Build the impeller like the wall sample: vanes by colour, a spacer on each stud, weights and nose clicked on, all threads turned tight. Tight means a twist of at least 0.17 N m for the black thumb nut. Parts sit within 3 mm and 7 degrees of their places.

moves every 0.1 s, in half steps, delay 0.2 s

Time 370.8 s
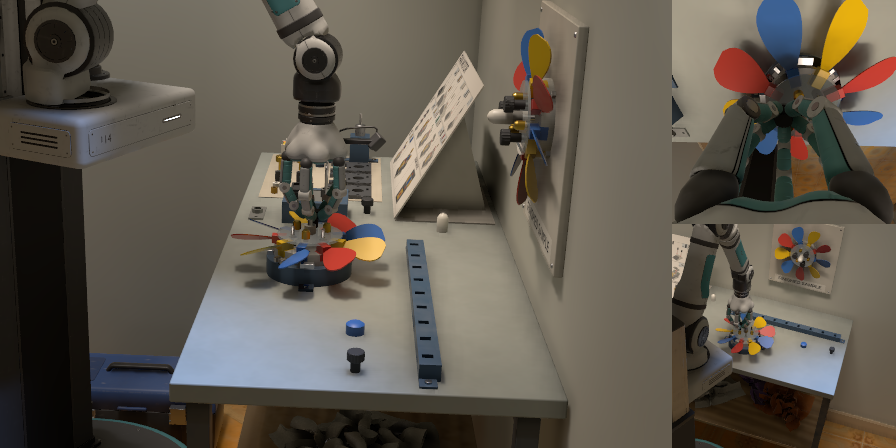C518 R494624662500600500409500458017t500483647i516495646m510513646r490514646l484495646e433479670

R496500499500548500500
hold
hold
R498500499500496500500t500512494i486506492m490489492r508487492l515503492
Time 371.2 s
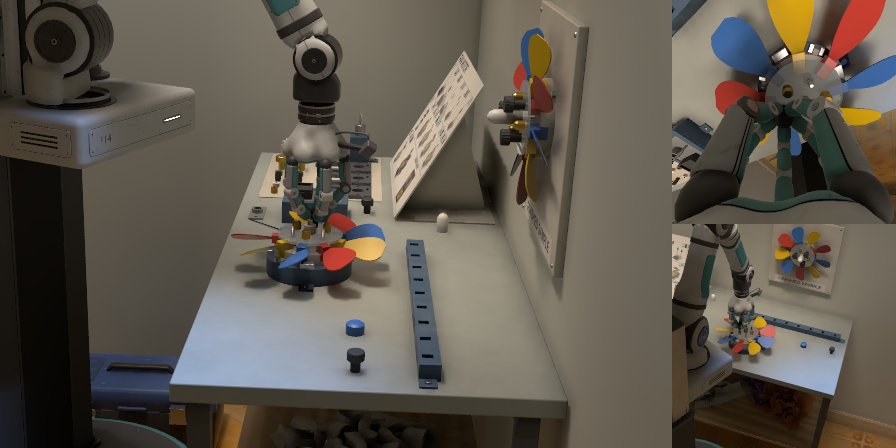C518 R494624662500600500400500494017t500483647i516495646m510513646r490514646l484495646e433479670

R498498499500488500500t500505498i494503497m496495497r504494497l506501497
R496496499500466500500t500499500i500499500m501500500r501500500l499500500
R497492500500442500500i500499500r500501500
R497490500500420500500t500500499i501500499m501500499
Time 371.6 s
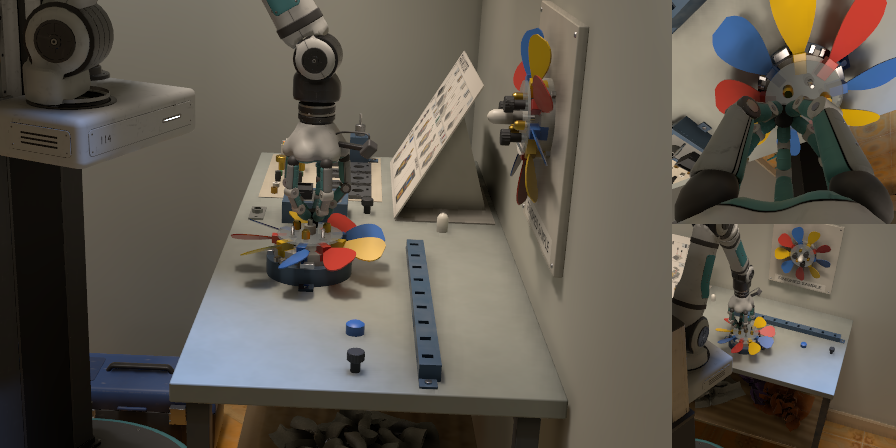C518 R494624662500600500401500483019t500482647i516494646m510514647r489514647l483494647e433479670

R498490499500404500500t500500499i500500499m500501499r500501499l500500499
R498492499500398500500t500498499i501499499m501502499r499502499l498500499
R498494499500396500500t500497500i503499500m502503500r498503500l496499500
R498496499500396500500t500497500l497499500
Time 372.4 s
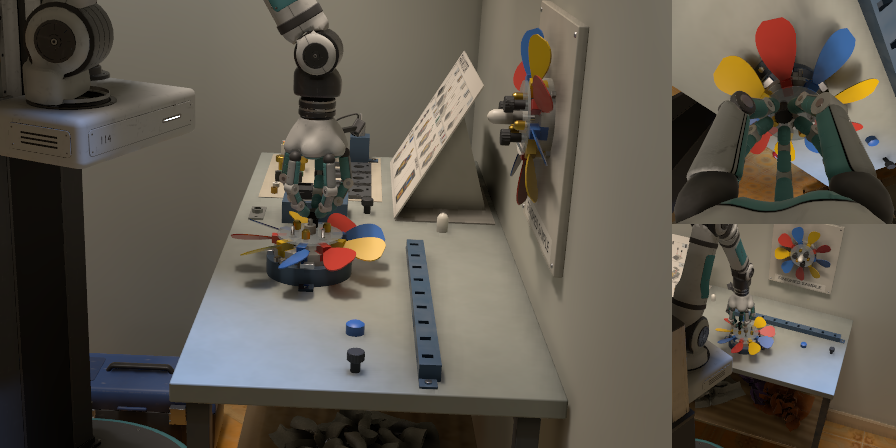C518 R494622662500600500505500400028t500478647i521493646m513518646r487518647l479493646e432479670

R497498500500396500500i500500501
R497498500500396500500
R498498499500396500500
R498500499500396500500
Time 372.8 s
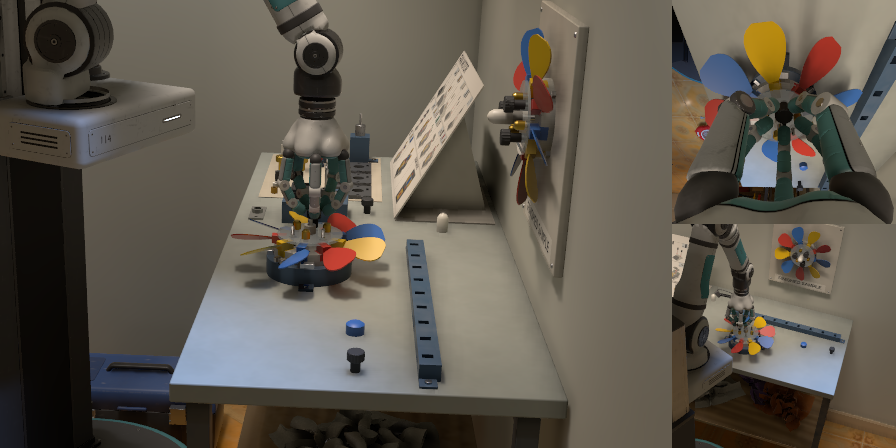C518 R494622662500600499574500433028t500478647i521493647m513518646r487518647l479493646e432479670

R498500499500396500500
R496498499500396500500
R496498499500396500500
R498498499500396500500
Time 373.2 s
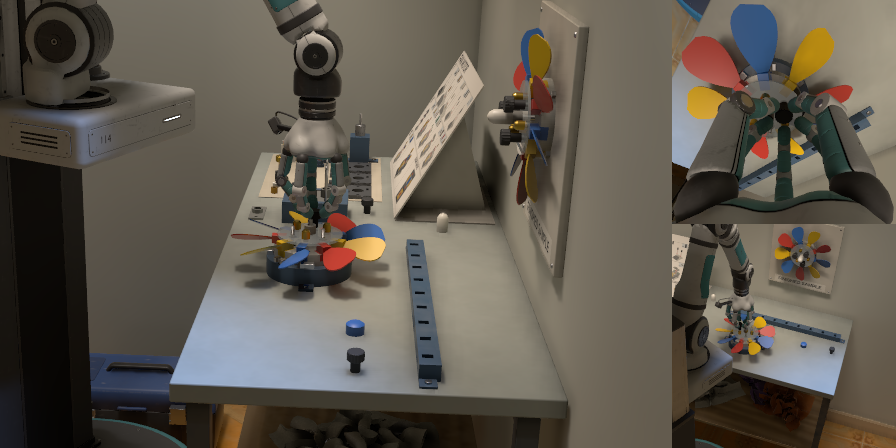C518 R494622662500600500600500504028t500478647i521493647m513518646r487518647l479493646e432479670

R498498499500396500500
R497498500500396500500
R497498500500396500500
R498498499500396500500
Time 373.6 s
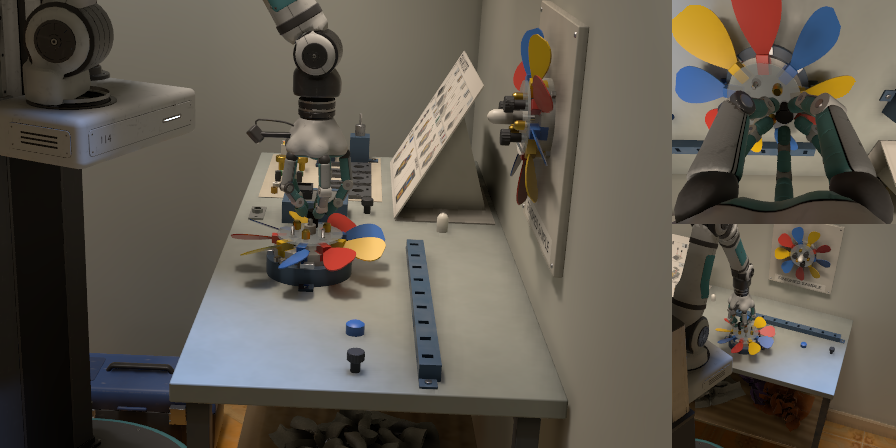C518 R494622662500600500568500573028t500478647i521493647m513518646r487518647l479493646e432479670

R498498499500396500500
R497498500500396500500
R497498500500396500500
R497498498500396500500
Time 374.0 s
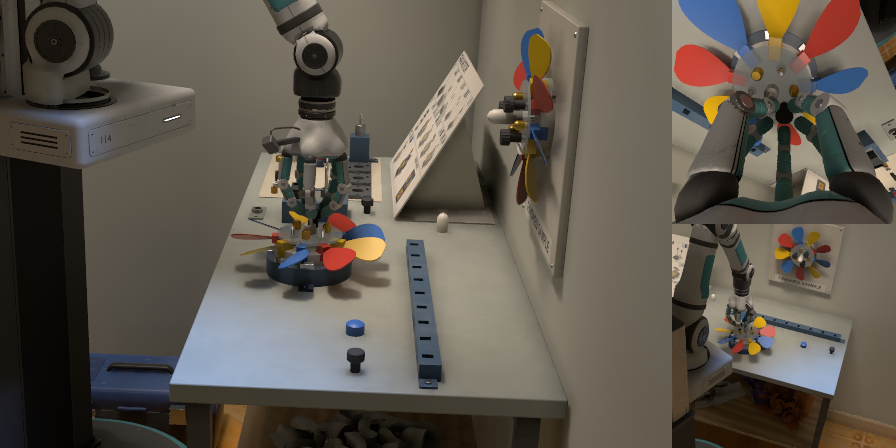C518 R494622662500600500487500599028t500478647i521493647m513518646r487518647l479493646e432479670

R497498498500396500500
R498498499500396500500
R497502500500402500500
R497506500501416498500
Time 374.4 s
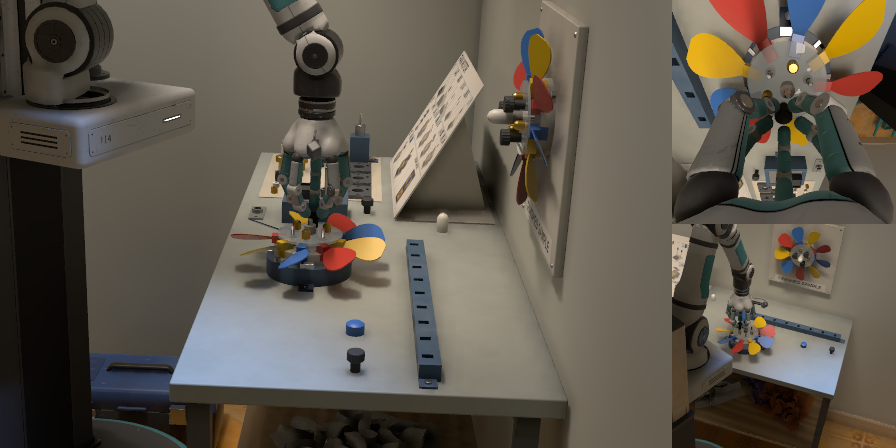C518 R494622662500600500428500569028t500478647i521493647m513518646r487518647l479493646e432479670

R498506499501440498500
R497502498500472500500i501500500
R498500499500492500500
Ri504498501
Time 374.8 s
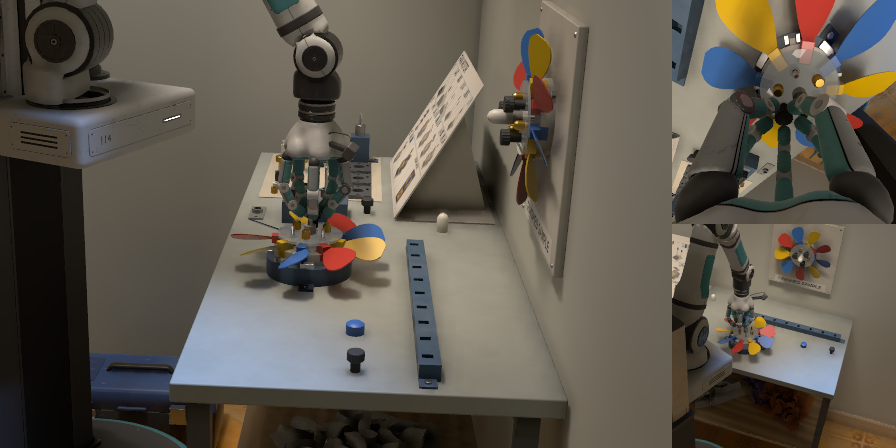C518 R494623662500600500405500531028t500478647i519494646m513518646r487518647l479493646e433479670

hold
R497500498500502500500t500503500i499500501m499498500r502497500l502501500
R497500498500506500500t500505500i498500501m498497500r503496500l504501500
R498502499500520500500t500505500i498501501r503496500
R498502499500542500500t500505500i497501501m497497500r503495500l504502500
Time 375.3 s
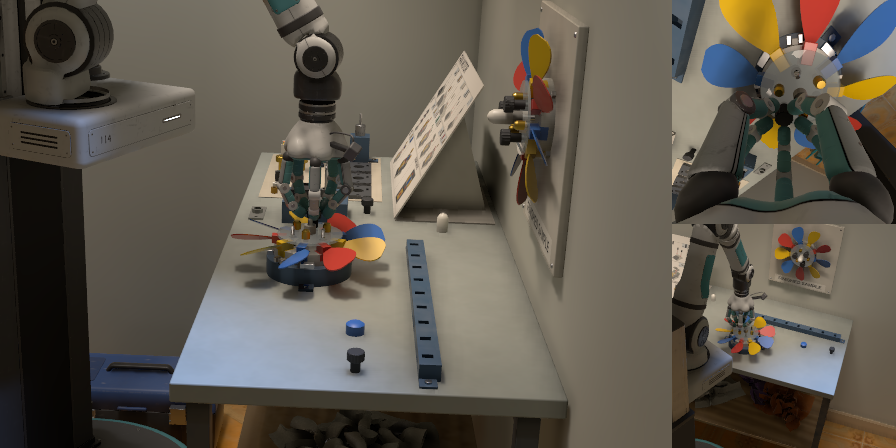C518 R494623662500600500405500532024t500480647i517494646m512516646r489516647l480493646e433479670

R497502500500566500500t500500499i501500500m497497500r500499499l504502500
R497502500500588500500t500501500i500501500m499500500r501497499l501500500
R497502500500600500500t500506497i494503496m496495496r505491495l507502496
R498500499500604500500t500512494i486506492m492489492r509486491l513504492
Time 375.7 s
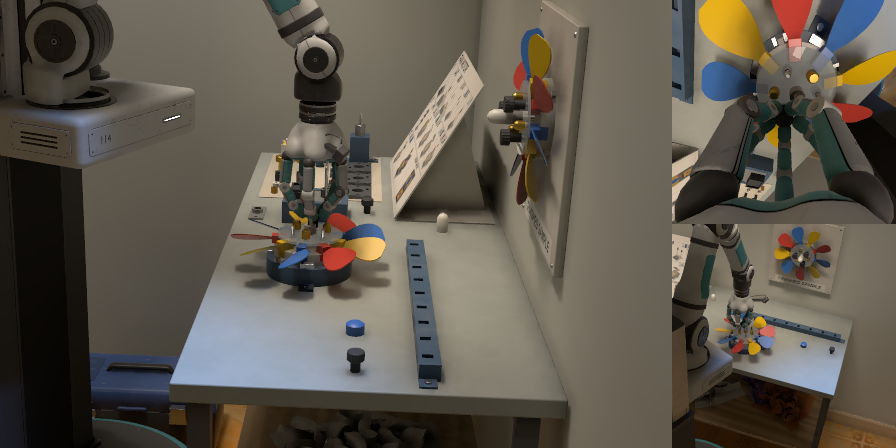C518 R494624662500600500423500564021t500482647i516494646m511514647r490515647l483495647e433479670

R498500499498604499500t500514492i482507489m490486489r511483488l517505489
R498498499498604499500m490486490r511484489
R498498499501604498500i483506490m490487491l516504491
R498498499501604498500
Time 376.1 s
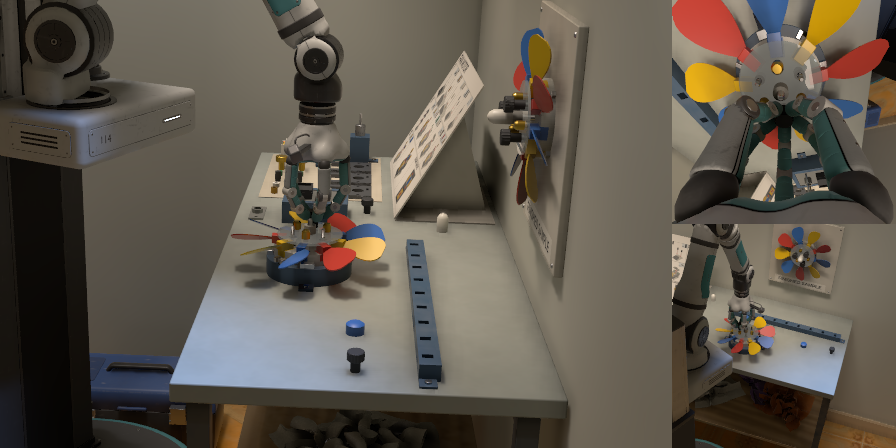C518 R494624662500600500489500599017t500484646i516495646m510513645r491514646l484495646e434480670

R498498499500604500500
R498498499500604500500
R498498499500606500500
R498498499500606500500
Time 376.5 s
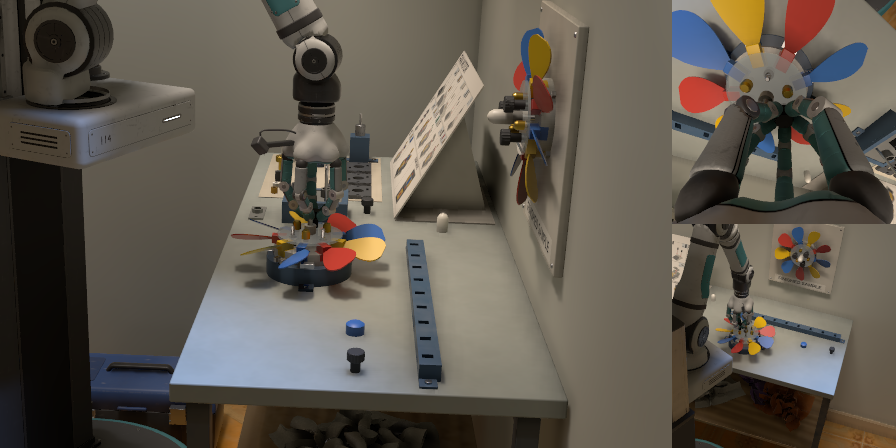C518 R494624662500600500562500578017t500484646i516495646m510513646r491514646l484495646e434479670

R498498499500604500500
R498498499500604500500
R498498499500604500500
R498500499500604500500
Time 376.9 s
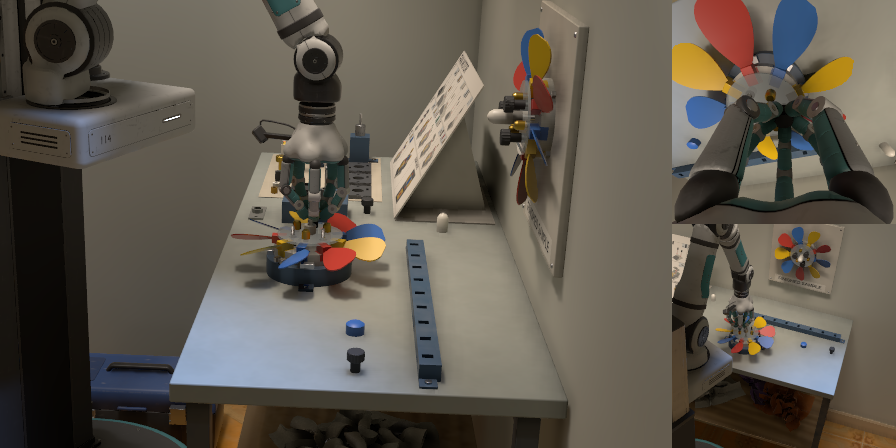C518 R494624662500600500599500512017t500484646i516494646m510513646r491514646l484496646e434480670

R498498499501604498500
R497498498501604498500
R497498498500604500500
R498498499500604500500i482506489r510484490l516503491
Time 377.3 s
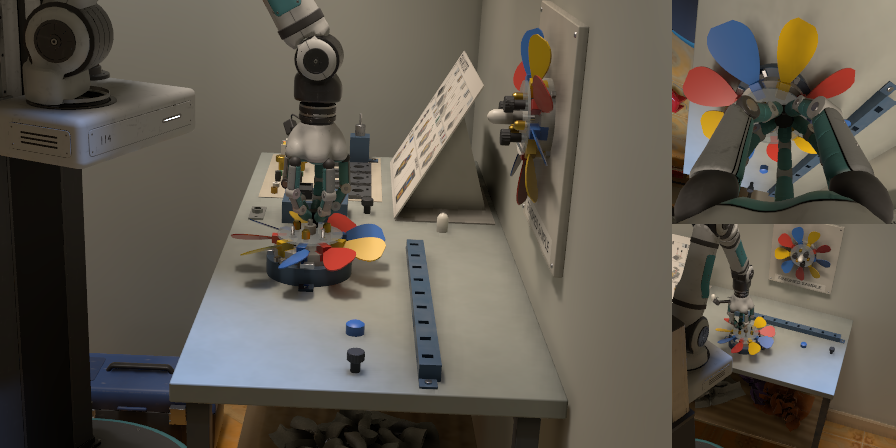C518 R494624662500600500579500439017t500484646i516494646m510513646r491514646l484495646e434480670

R498498499500604500500
R497500498500604500500
R498500499500604500500r508484490l516502490
R496498499500606500500
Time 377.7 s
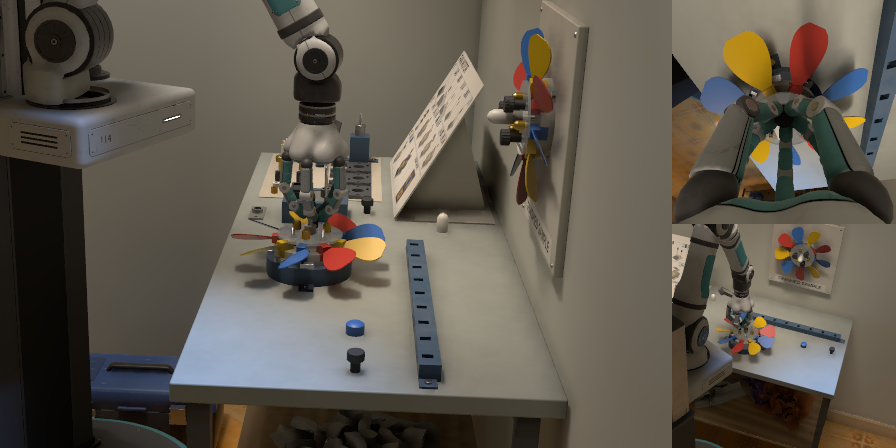C518 R494624662500600500513500401017t500483646i515494646m510513646r492514647l484495646e434480670

R496498499500606500500
R496500499500604500500
R496498499500604500500
R496500499500604500500
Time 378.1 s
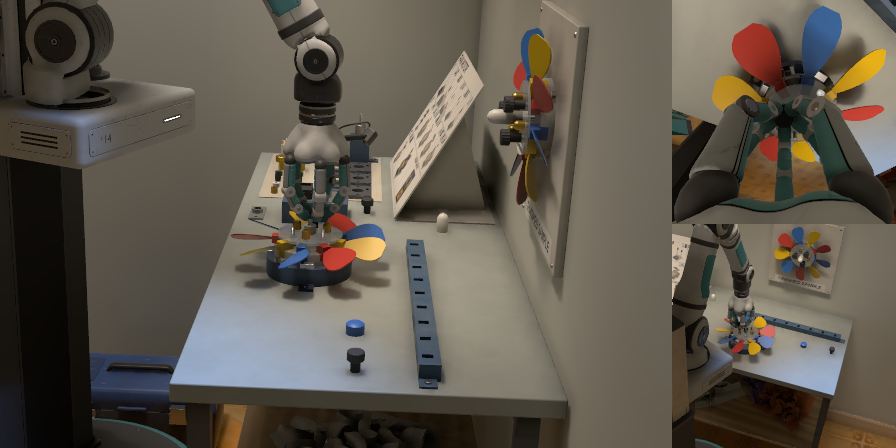C518 R494624662499600500439500420017t500483646i515494646m510513645r491514647l484494646e434480670

R497500500500592500500
R497498500500578500500
R498498499500548500500
R498498499500518500500
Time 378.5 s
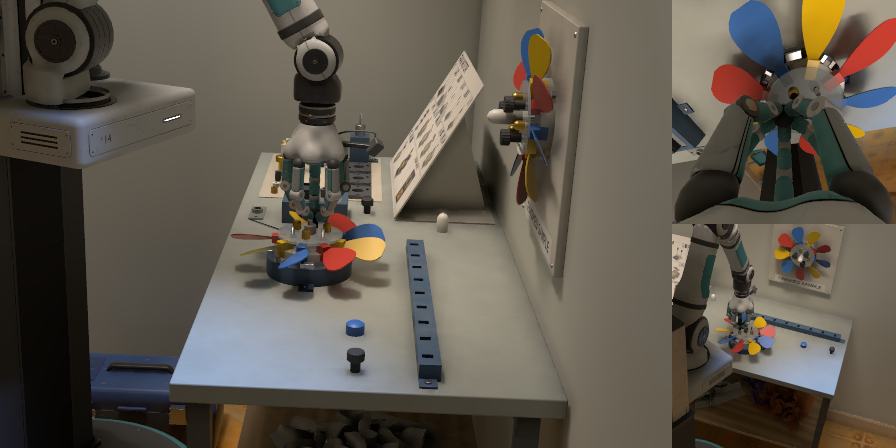C518 R494624662500600500402500480017t500483646i515494646m510513645r491513647l484494646e434480670

hold
hold
R497498500500496500500t500508496i489504494m495492495r506491494l510502495
R497498500500488500500t500501499i498501499m499499499r501498499l502500499
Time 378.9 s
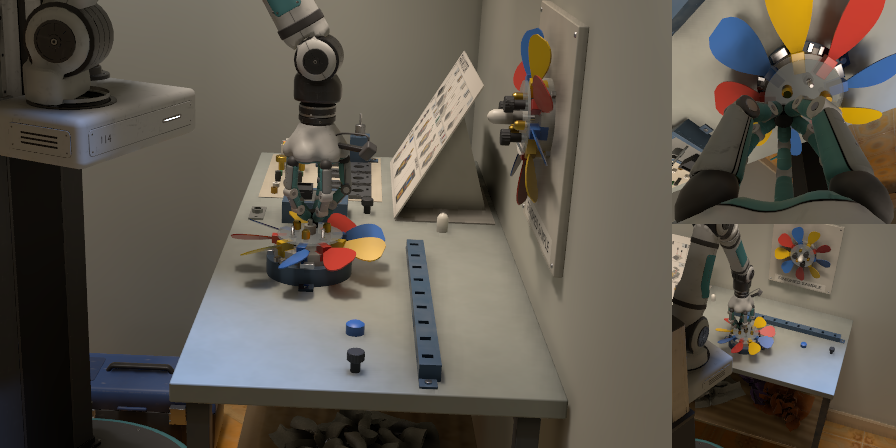C518 R494624662499600500400499494017t500483646i515494646m510513645r491513647l484494646e434480670

R498496499500468500500t500499500i500499500m500501500r500501500l499500500
R498492499501444498500i500499500
R497490500501420498500t500499500i500499500m501500500r500501500
R496488499500404500500i501500499m501500499l499500499
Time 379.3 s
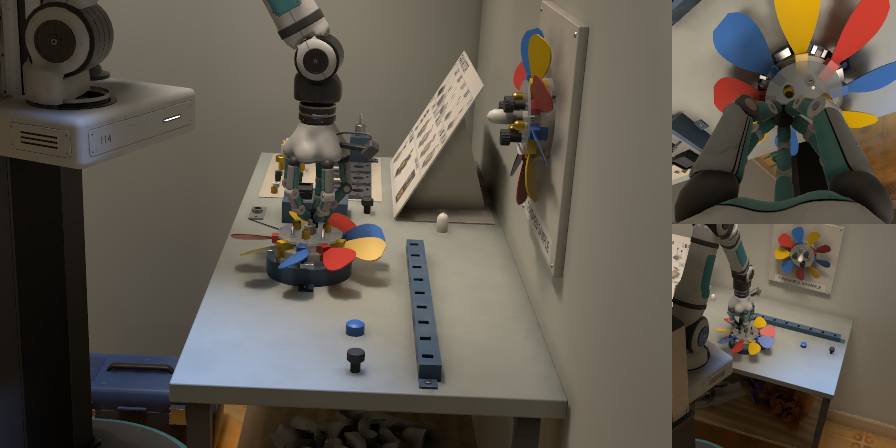C518 R494624662499600500403499477021t500481647i517494646m510515646r489515647l482493646e433479670

R497492498500396500500t500497499i503499499m502501499r499502499l497499499
R498494499500394500500l497499500
R498496499500394500500t500498500r498503500l498500501
R498498499500394500500i501500501m501502501r498502500
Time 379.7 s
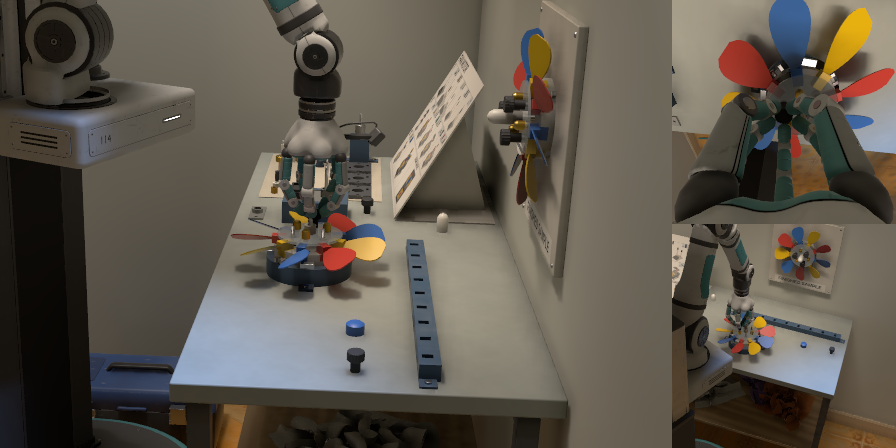C518 R494622662500600500442500419024t500479646i519493646m512515645r489516647l481493645e432479670

R498500499500394500500i501500501
R498498499500394500500
R497498500500394500500
R497498500500394500500l499500500
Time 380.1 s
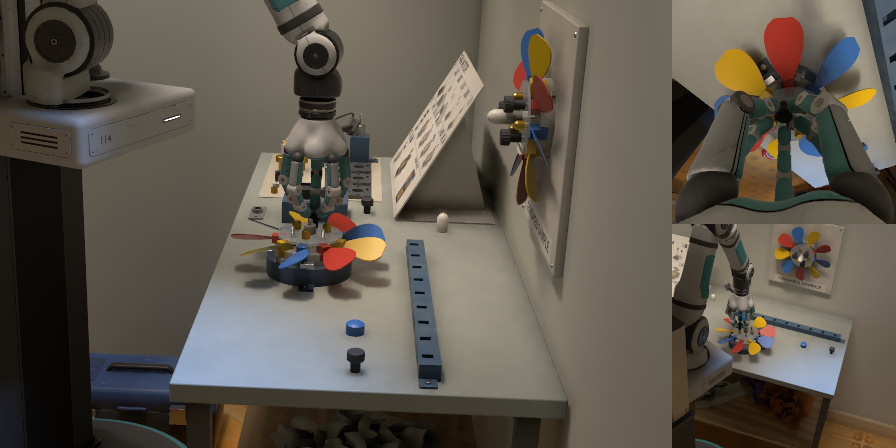C518 R494622662500600499517500401028t500478646i521493646m513517646r487518646l479493646e432479670

R498498499502394501500
R498498499502394501500
R498498499501394498500
R497498500501394498500
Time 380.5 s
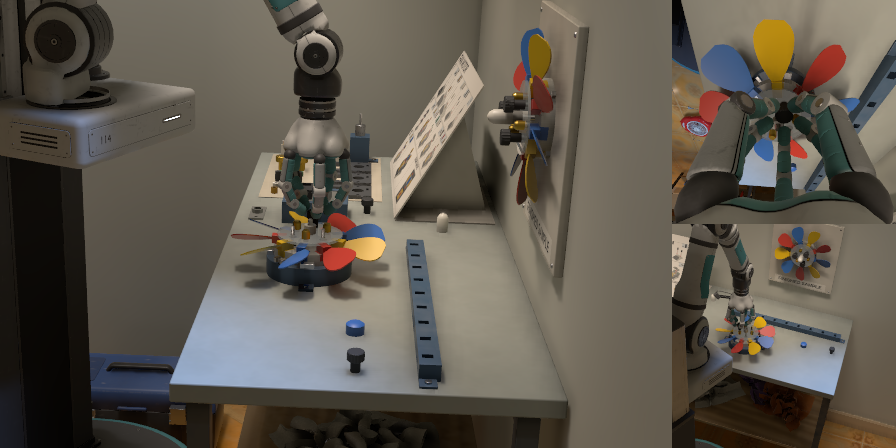C518 R494622662499600500582500443028t500478647i521493646m513517646r487518646l479493646e432479670

R497498500500394500500
R497500500500394500500
R498498499500394500500
R497498498500394500500
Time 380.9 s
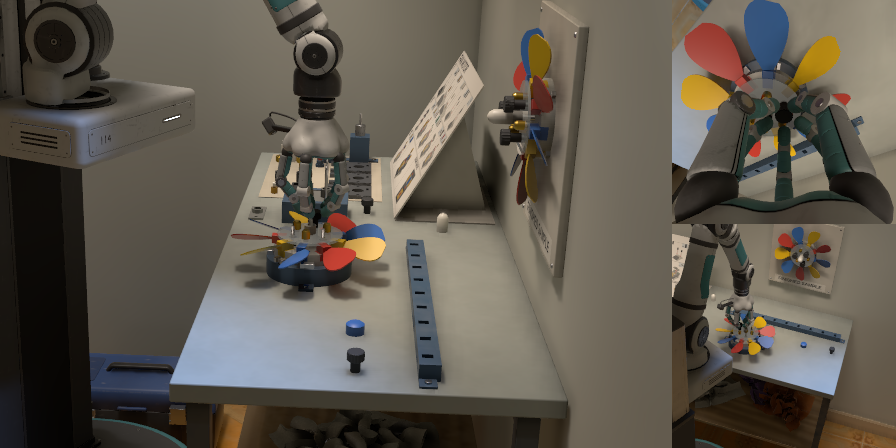C518 R494622662500600500598500519028t500478647i521493646m513517646r487518646l479493646e432479670

R498498499500394500500
R497498500500394500500
R497498500500394500500
R497502500500394500500
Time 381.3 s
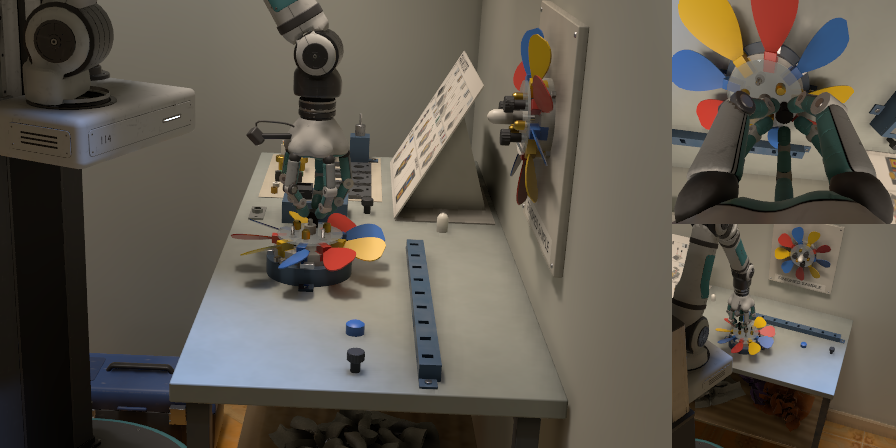C518 R494622662500600500555500583028t500478647i521493646m513517646r487518646l479493646e432479670

R498506499501396498500
R498506499501408498500
R497506498500426500500
R496504499498454499500
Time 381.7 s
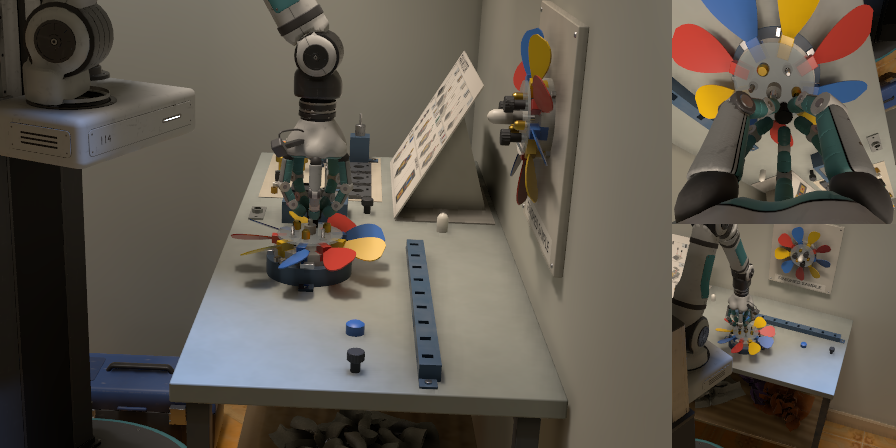C518 R494623662500600500481500598028t500478647i521493646m513517646r487518646l479493646e433479670

hold
hold
hold
R498500499500504500500t500501500i499501500r500499500l501500500
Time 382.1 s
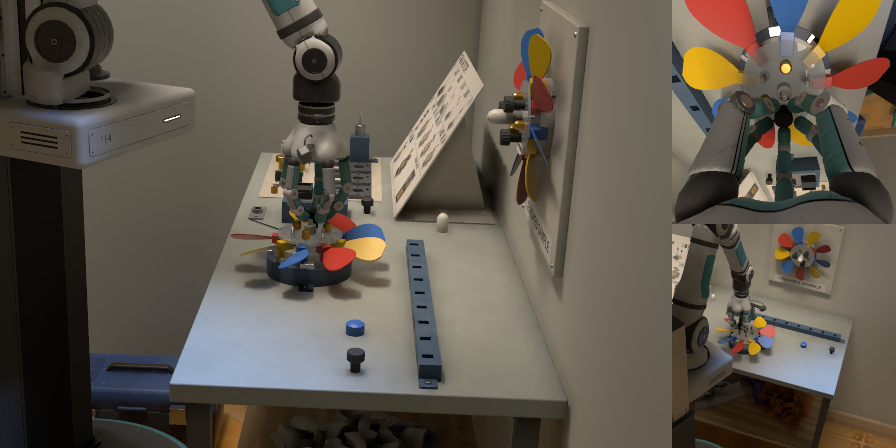C518 R494624662500600500455500589028t500478647i521493646m513517646r487518646l479493646e433479670

R498500499500512500500t500505500i496502500m498497500r502496500l504501500
R498498499500532500500
R498498499500556500500t500505500i495502500m497497500r503496500l504502500
R498498499500580500500t500501500i495502500m497497500r503496500l504502500
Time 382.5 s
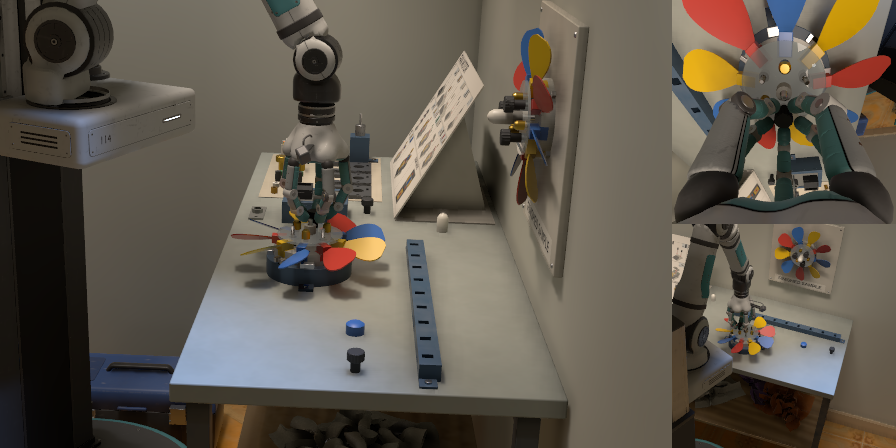C518 R494624662500600500461500592024t500481647i519494647m512516646r488516647l480493646e434480670

R497498500500594500500i499500500m500501500r501500500l504502500
R497500500501600498500t500505497i494502496m496495497r504494496l506501497
R498500499501602498500t500510495i486506491m491489492r508488492l513504492
R498500499500604500500t500516491i478509485m487483487r512482487l520506486
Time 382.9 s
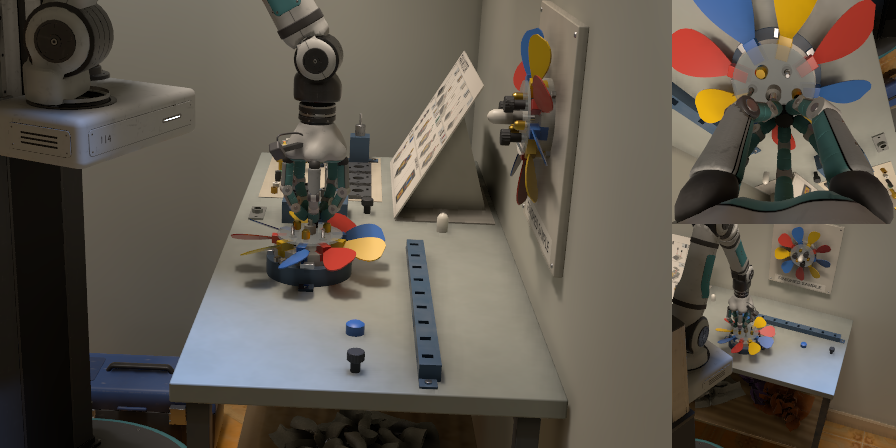C518 R494624662500600500521500598020t500482647i517494648m511515647r490515647l483495647e434479670

R497498500500604500500t500517490i476509484m486481485r513480485l521506485
R497498500500604500500m487481486l521506486
R498498499500602500500i477508485
R498496499500602500500
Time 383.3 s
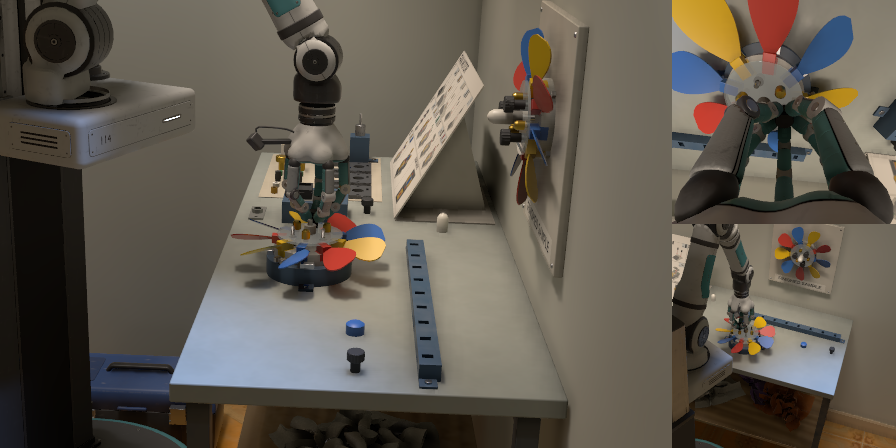C518 R494624662500600500583500555017t500484646i515495646m510514645r491514646l484495646e434480670

R498496499501604498500
R498498499501606498500i478510484l521501487
R498498499501608498500
R498498499500610500500
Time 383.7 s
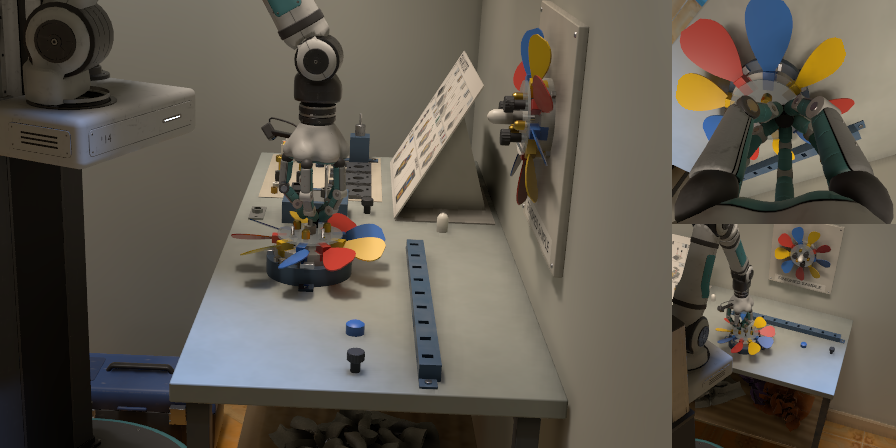C518 R494624662500600499598500482017t500484646i516494646m511513646r492514646l485497645e434480670

R498498499500608500500
R498498499500608500500i478510485r511480486
R498498499501608498500
R498498499501608498500i478512485m485483486r507479487l521502487
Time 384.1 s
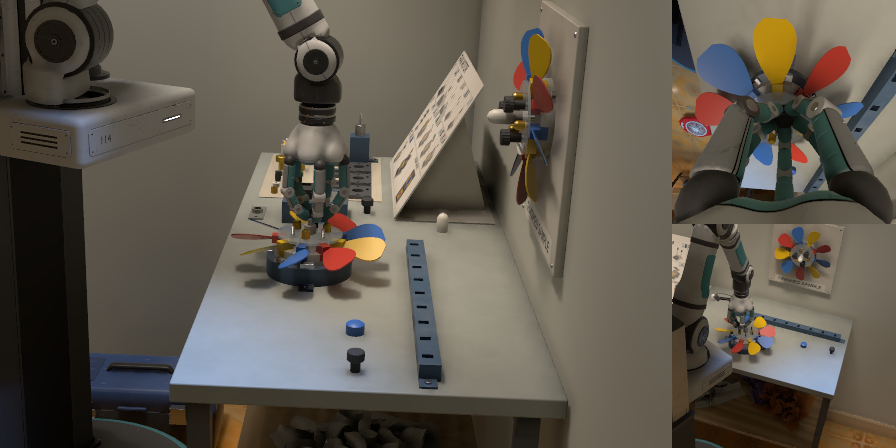C518 R494624662499600500555500416017t500484646i516494646m511513646r492514646l485496645e434480670

R498498499500606500500i479515484m483485486r503478487l522499487
R498498499500594500500
R498498499501574498500t501517490i479516484m482485486l522497487
R498498499501544498500
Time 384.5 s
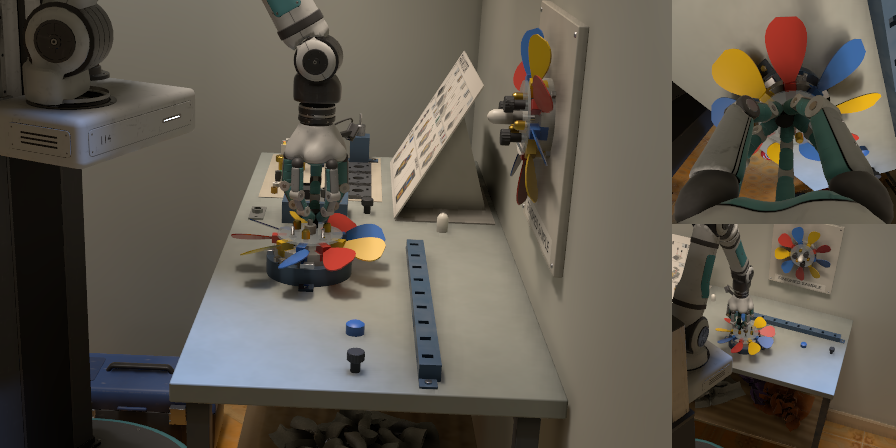C518 R494624662499600500480500402017t500484646i515492646m512512645r494515646l484498645e434480670

Rt501517490i480517484r504477486l522496487
hold
hold
Rt500509496i489507493m491492494r504489494l512500494
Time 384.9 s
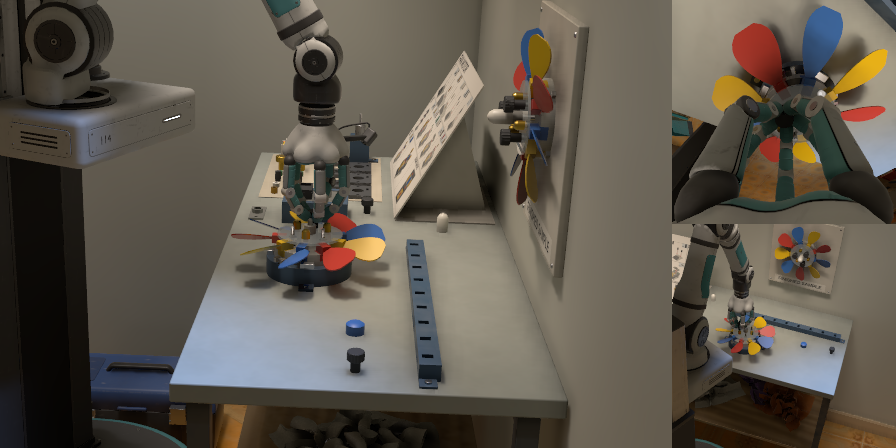C518 R494625662500600500456500410017t500484646i515492646m512512646r494515646l484497645e434480670

R497500498t500501500i499500500m500499500r501500500l500501500
Rt500499500i501500500m500501500r499500500l499500500
Rm500501500r499500500
R498498499t500500499i501501499r499500499l500499499
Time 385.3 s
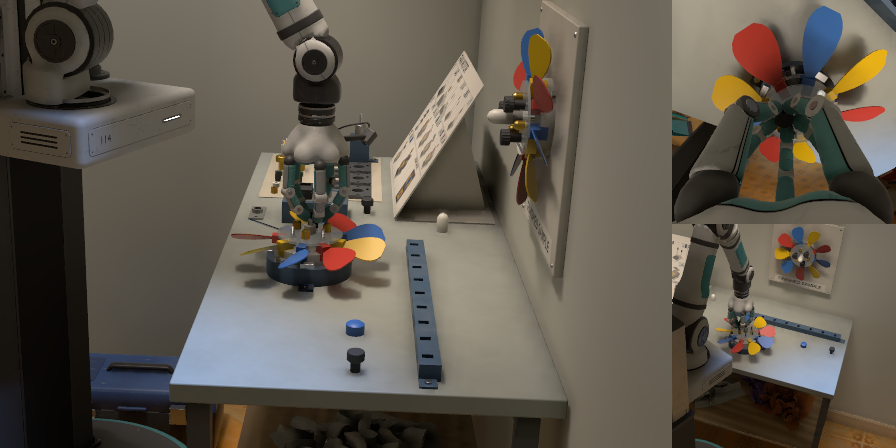C518 R494624662500600500455500411020t500481647i516490647m513513646r493516646l482497646e434480670

R498494499t500500499m500501499
R498484499t500496499i505500500m503505500r496504500l496497500
R498474499t500491499i509499500m504508500r492507500l491495500
R496472499t500488500i511499500m505511501r491508501l488494500
R497478498t500490501i510499501m504509501r492507501l490495501
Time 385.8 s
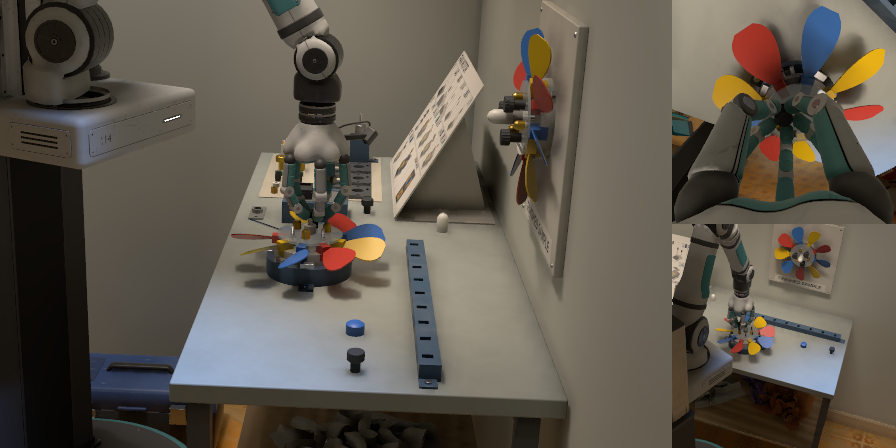C518 R494622662500600500455500411026t500479646i519491646m514515646r491518646l480495646e432479670

R499486484500492500500t500495501l495497501
R503494465500482500500
R509498434500466500500
R512500407500450500500i501500500m500501500r499500500
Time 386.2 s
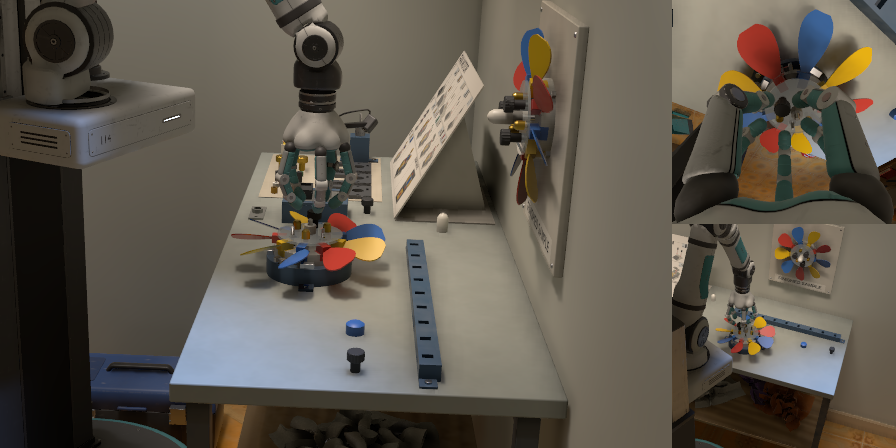C518 R494619660500600500459500409048t500468647i530490647m519525647r482526647l470490646e430478669

R514500386500438500500
R516498377498434499500
R517498376498432499500
R517498376497430500500
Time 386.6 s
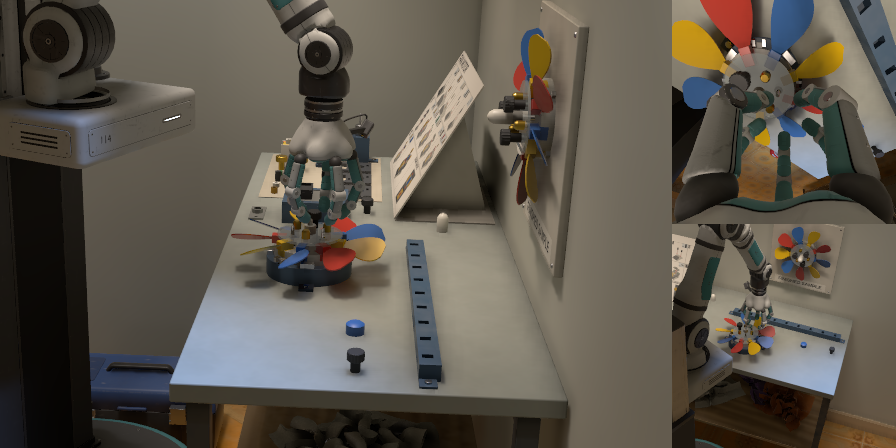C518 R498619636500600501503501400049t500467647i531490647m519526647r481526647l469490646e434481660

R517498373497430500500
R517498373500430500500
R516498375500430500500
R517498376498432499500
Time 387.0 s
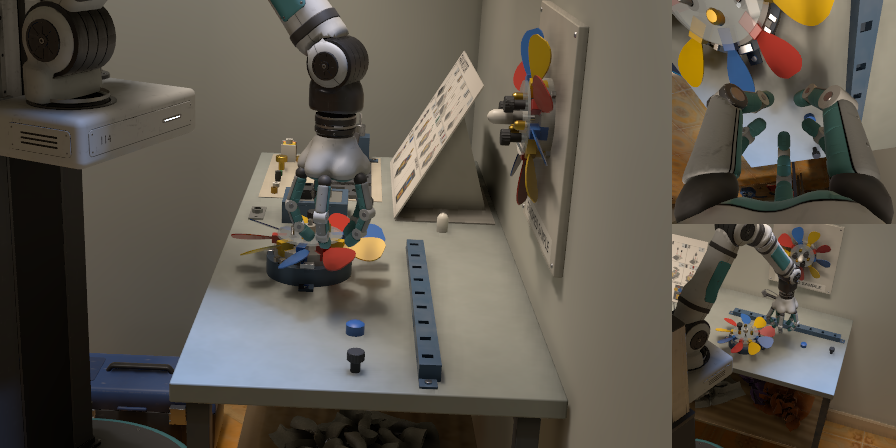C518 R502619612500600500546500411049t500467647i531490647m519526647r481526647l469490646e438487648

R517498376498432499500
R517502376498432499500
R517516383498434499500
R515534396498442499500
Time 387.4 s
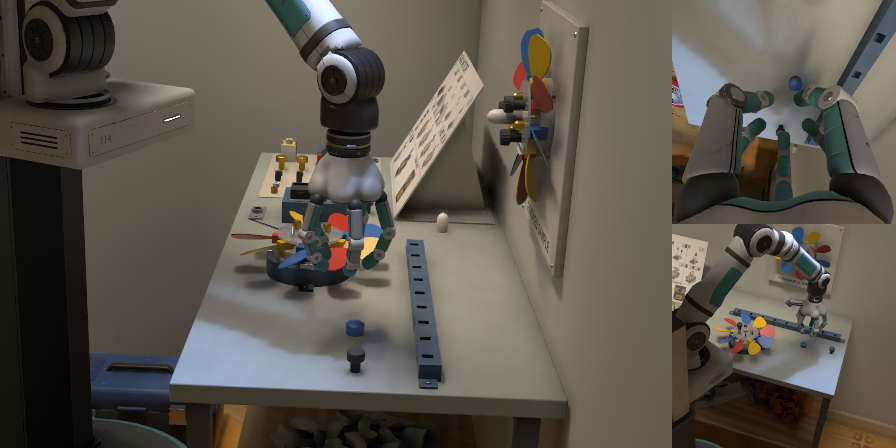C518 R506619585500600501584501446049t500467647i531490647m519526647r481526647l469490646e443498634

R509552427498458499500
R505562456498474499500
R503550480498488499500
R501530496
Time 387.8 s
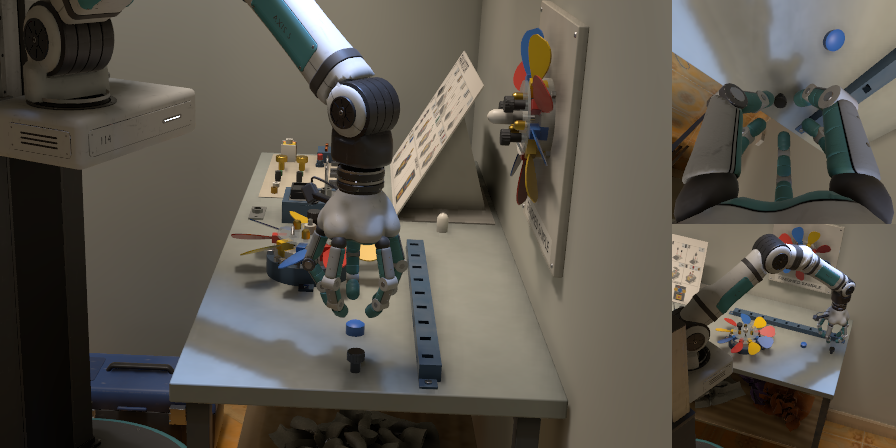C518 R509628565500600501598500480049t500467647i531490647m519526647r481526647l469490646e447512623

R500512503
hold
R499498502
hold
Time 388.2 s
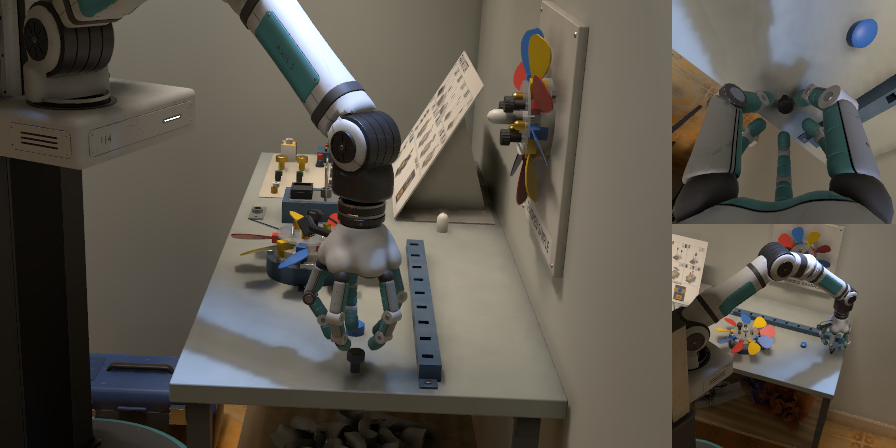C518 R510634564500600500599500483049t500467647i531490647m519526647r481526647l469490646e448514622

hold
hold
R499498502
R500498503
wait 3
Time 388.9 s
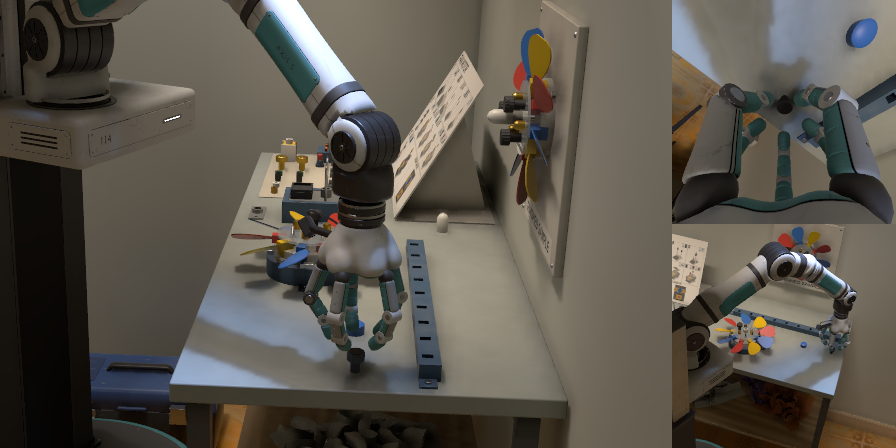C518 R510634564500600500599500483049t500467647i531490647m519526647r481526647l469490646e449514622

R496504502t500504500i496501500m498497500r502497500l503501500
R496510502t500506500i494502500m497496500r503496500l504502500
R496520502t500506500m497496500r503496500l504502500
R499526502t500506500i494502500m497496500r503496500l505502500
R499526502t500506500i494502500m497496500r503496500l505501500
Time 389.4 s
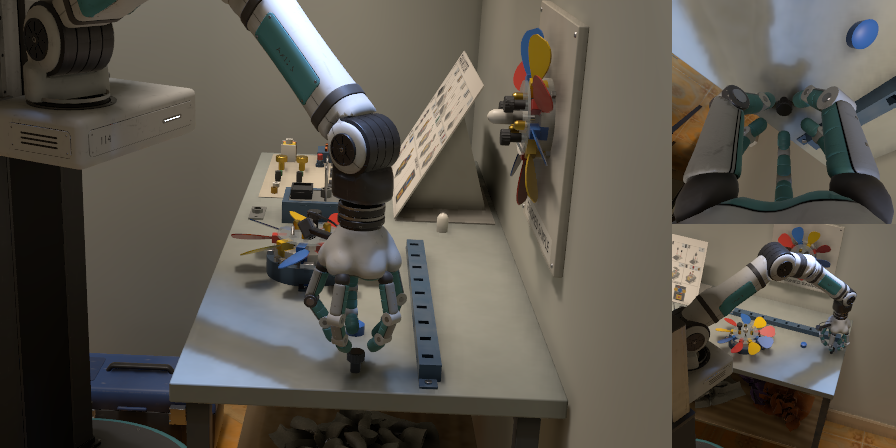C518 R510636564500600500599500483040t500473647i526491647m517523647r483523647l473491647e449515622

R499520502t500506500i494502500m497496500r503496500l505501500
R500510500t500506500i494502500m497495500r503496500l505502500
Rt500506500i494502500m497495500r503496500l505502500
R497498500t500506500i494502500m497495500r503496500l505502500
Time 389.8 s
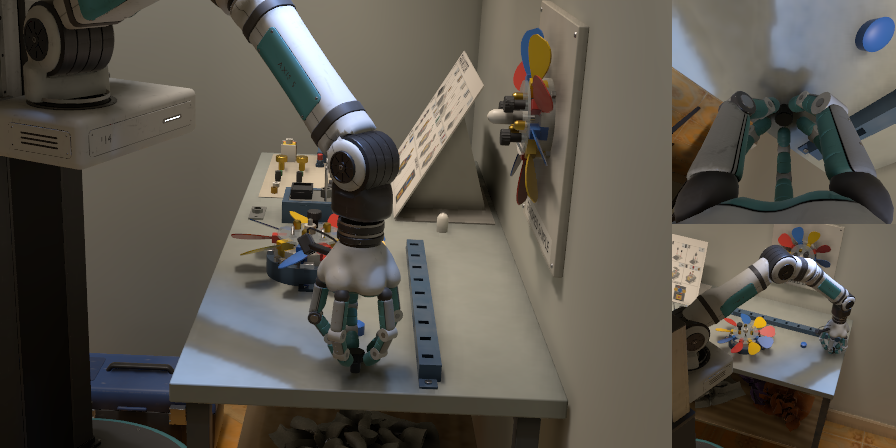C518 R510641564500600500599500483029t500479647i521493647m514519647r486519647l478492647e450518621

Rt500506500i493502499m496495500r503495500l505502500
Rt500501499i498501499m499499499r501499499l505502500
Rt500503498i497501498m498497498r502498498l501500499
R499500502t500508496i490503495m494492495r506492495l508502496
